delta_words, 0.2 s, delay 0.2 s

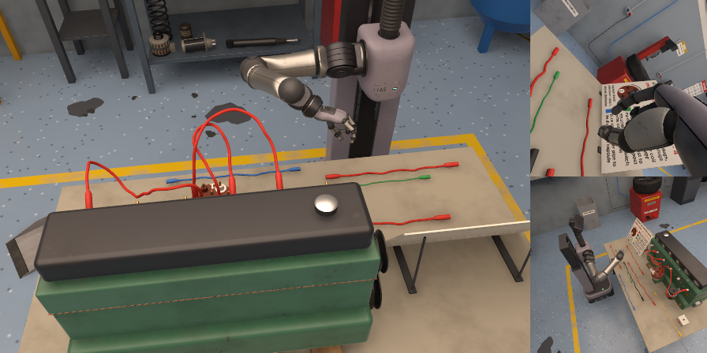R 185 898 1004, 30 93 -21, 91 -34 -22, 3, tips 17 32 104, 18 66 105, 4 29 64, -10 66 102. Base. Camera 1102, -3 72 69, 100 4 0

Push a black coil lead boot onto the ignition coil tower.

R left 2 down 44 near 8 tipaway 9 cw 19 close 1t500500500i500500500m500500500r500500500
